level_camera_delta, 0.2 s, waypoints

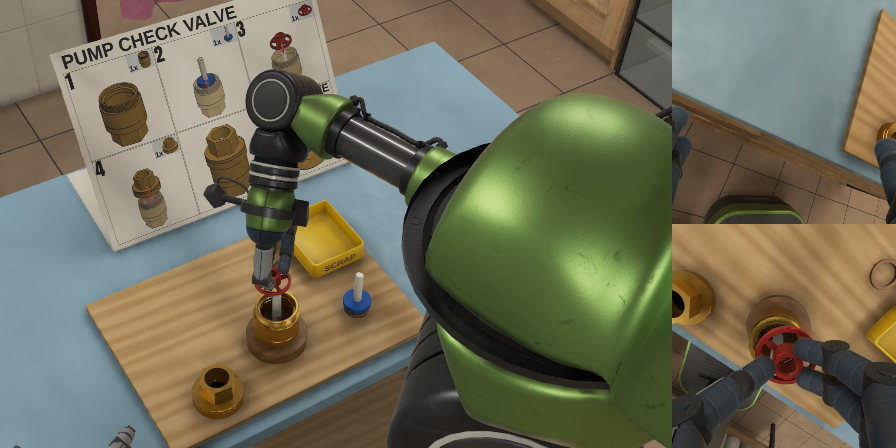R -41 986 875, 1 100 0, 22 0 98, 13, tips 0 -15 145, 12 16 146, -12 15 146. L -239 1027 581, -20 81 56, 59 -35 72, 126, tips 0 75 145, 12 -74 147, -12 -74 147. Camera 1128, 3 71 70, 100 -4 0

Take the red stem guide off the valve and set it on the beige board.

R468499549500537501487t500506498i500494498m500494498 L500500500
